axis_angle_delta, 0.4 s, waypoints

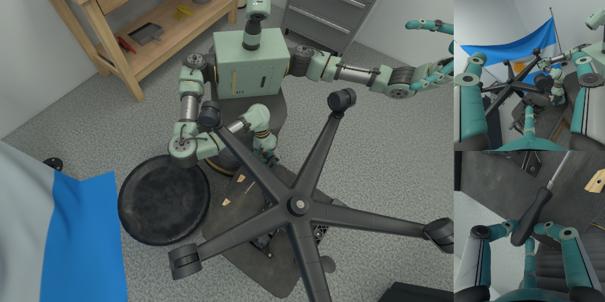R 384 48 654, 35 27 -90, -71 -55 -44, 28, tips 0 -29 146, 14 9 144, -17 11 144. L 371 319 1156, 8 -99 -7, -99 -9 7, 142, tips 0 82 147, 71 -41 147, -71 -41 147. Camera 708 -187 1468, -42 7 -90, 13 99 2

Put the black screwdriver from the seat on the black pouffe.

right position: 1.7 -16.7 -0.7; rotation: -0.07 0.05 -1.00 4.2; gripper: 1.3; thumb: 0.0 1.9 -0.8; index: 0.1 -1.2 -0.3; middle: 0.3 -1.4 -0.5
left position: 0.0 0.0 0.0; rotation: 0.79 -0.62 0.05 0.1
